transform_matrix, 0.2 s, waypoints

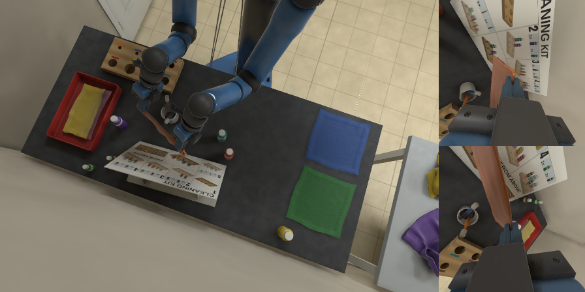R 598 -64 284, 53 -9 -84, 83 -15 54, 5. L 632 133 287, 53 -9 -84, 83 -15 54, 5. Base. Camera 680 343 1188, -14 -11 -98, -59 81 0
right matrix: 0.177 0.829 0.531 0.598 0.984 -0.151 -0.091 -0.064 0.005 0.539 -0.842 0.284; gripper: 0.005
left matrix: 0.174 0.828 0.533 0.632 0.985 -0.150 -0.089 0.133 0.006 0.540 -0.841 0.287; gripper: 0.005
base: 0.000 0.000 0.000

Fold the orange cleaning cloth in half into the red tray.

right matrix: 0.180 0.827 0.532 0.597 0.984 -0.152 -0.096 -0.061 0.002 0.541 -0.841 0.285; gripper: 0.000
left matrix: 0.177 0.826 0.535 0.631 0.984 -0.150 -0.093 0.136 0.004 0.543 -0.840 0.287; gripper: 0.000
base: 0.001 -0.029 -0.063
